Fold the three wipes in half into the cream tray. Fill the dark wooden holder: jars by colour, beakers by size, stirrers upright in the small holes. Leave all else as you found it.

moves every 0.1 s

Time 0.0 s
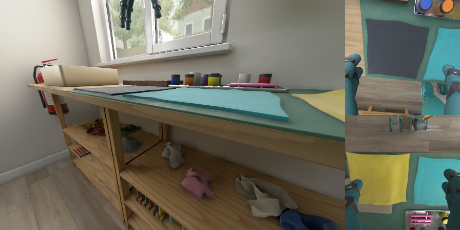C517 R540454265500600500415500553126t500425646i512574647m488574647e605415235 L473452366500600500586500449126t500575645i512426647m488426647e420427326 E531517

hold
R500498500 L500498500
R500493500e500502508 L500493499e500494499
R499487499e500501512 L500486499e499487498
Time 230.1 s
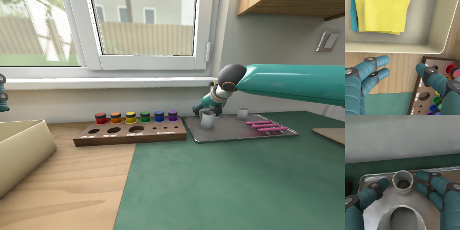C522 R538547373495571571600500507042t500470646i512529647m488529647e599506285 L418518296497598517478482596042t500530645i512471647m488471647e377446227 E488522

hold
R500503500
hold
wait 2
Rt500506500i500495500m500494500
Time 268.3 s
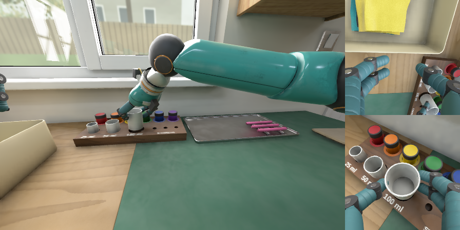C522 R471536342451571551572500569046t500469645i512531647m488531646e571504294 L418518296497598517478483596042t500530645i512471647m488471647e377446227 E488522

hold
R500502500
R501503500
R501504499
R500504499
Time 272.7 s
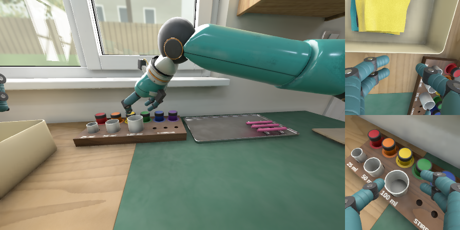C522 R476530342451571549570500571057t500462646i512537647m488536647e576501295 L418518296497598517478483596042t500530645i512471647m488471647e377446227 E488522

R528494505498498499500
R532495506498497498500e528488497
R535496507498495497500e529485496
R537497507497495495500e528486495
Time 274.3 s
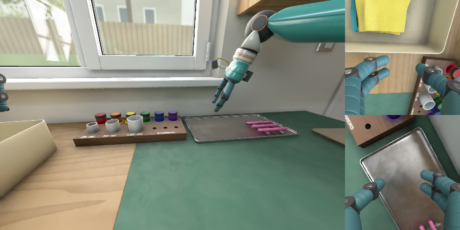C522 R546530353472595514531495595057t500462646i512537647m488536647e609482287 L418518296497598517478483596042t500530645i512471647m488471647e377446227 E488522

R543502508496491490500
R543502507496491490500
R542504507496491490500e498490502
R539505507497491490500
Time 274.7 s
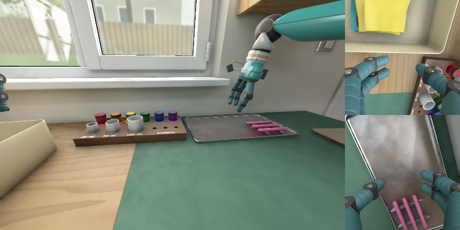C522 R565531356484599505517498599057t500462646i512537647m488536647e608478288 L418518296497598517478483596042t500530645i512471647m488471647e377446227 E488522

R536505507498491489500
R533507506498491489500
R529508506499491490500
R526509505500492490500
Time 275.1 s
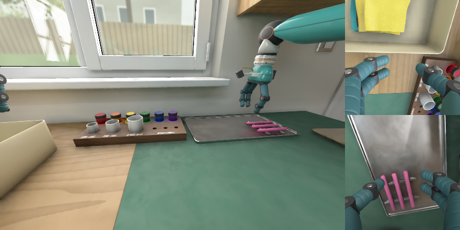C522 R580534359499600500503500600057t500462646i512537647m488536647e607477289 L418518296497598517478483596042t500530645i512471647m488471647e377446227 E488522

R524509505500492490500
R523509504500492490500
R519508504501493492500
R515507503501495494500
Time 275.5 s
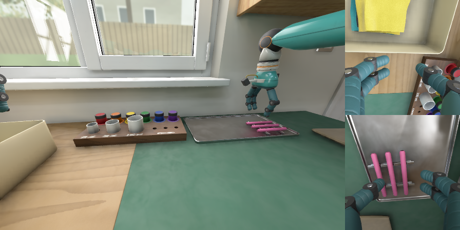C522 R589538360511599501493500600057t500462646i512537647m488536647e606478289 L418518296497598517478483596042t500530645i512471647m488471647e377446227 E488522

R511505502500497495500
R507503501500498497500
R502501501500499499500
hold
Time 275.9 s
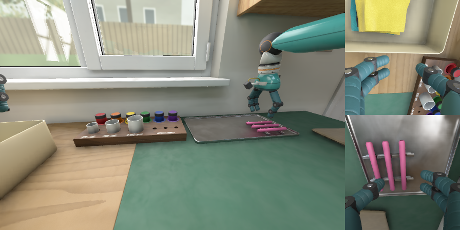C522 R594539361517599502488500599057t500462646i512537647m488536647e606478289 L418518296497598517478483596042t500530645i512471647m488471647e377446227 E488522

R500500500
hold
Rt500504500i500496500m500496500
Rt500512500i500488500m500488500
R500501500t500512500i500488500m500488500
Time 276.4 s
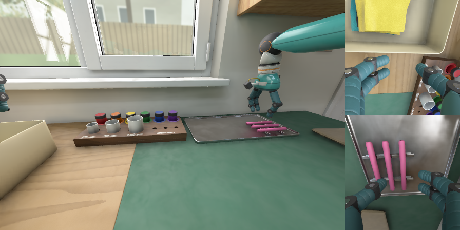C522 R594539361517599502488500599045t500468646i512531647m488531647e606478289 L418518296497598517478483596042t500530645i512471647m488471647e377446227 E488522

R499503500t500512500i500487500m500488500
R499504500t500512500i500487500m500488500
R499504500t500504499i500497499m500497499
R499505501t500503500i500496500m500497500
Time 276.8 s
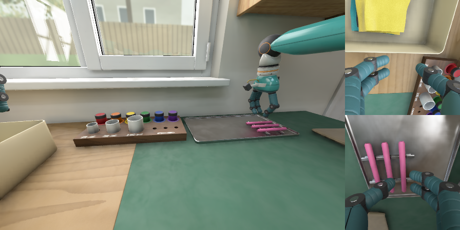C522 R593541361517599502488500599023t500479645i512520647m488520646e606479289 L418518296497598517478483596042t500530645i512471647m488471647e377446227 E488522

R499505501t500502499i500498499m500499499
R500505500t500506499i500495499m500496500
R500505500t500501500i500499500m500499500
R499505500t500502500i500498500m500498500
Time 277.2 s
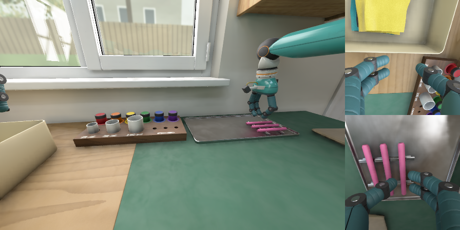C522 R593543361517599502488500599018t500483645i512517646m488518646e605480290 L418518296497598517478483596042t500530645i512471647m488471647e377446227 E488522

R499505501t500500501m500498501
R500505501t500502500m500499500
R500505500t500501500m500498500
R499505500
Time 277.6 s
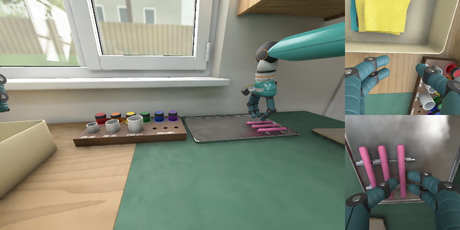C522 R593546362517599502488500599016t500484645i512516646m488516646e605481290 L418518296497598517478483596042t500530645i512471647m488471647e377446227 E488522

R499504500
R499503500
R499503500
hold
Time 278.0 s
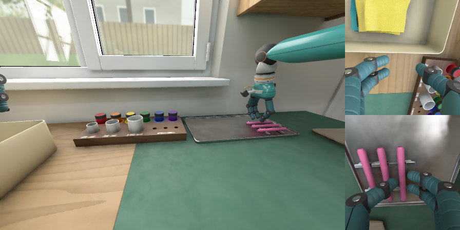C522 R593547362517599502488500599015t500484645i512516646m488516646e604482290 L418518296497598517478483596042t500530645i512471647m488471647e377446227 E488522

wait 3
R500501500
R500503500
R500504500
R500504500
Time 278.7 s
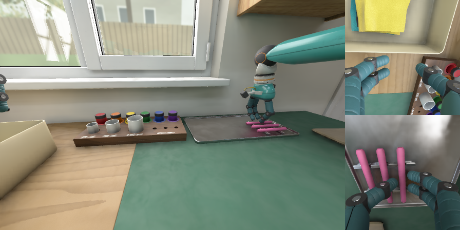C522 R593548362517599502488500599015t500484645i512516646m488516646e604482290 L418518296497598517478483596042t500530645i512471647m488471647e377446227 E488522

R500504500
R500504500
R500504500
R500503500
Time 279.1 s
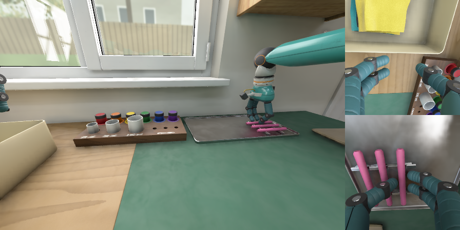C522 R592550362517599502488500599015t500484645i512516646m488516646e604483290 L418518296497598517478483596042t500530645i512471647m488471647e377446227 E488522

R500503500
R500503500
R500503500
hold
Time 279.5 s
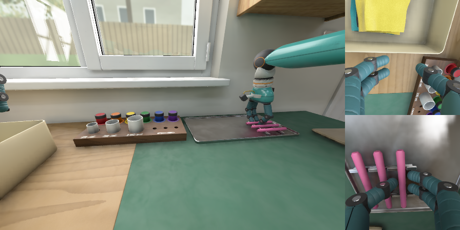C522 R592551362517599502488500599015t500484645i512516646m488516646e603484290 L418518296497598517478483596042t500530645i512471647m488471647e377446227 E488522

hold
Rt500499500
hold
hold
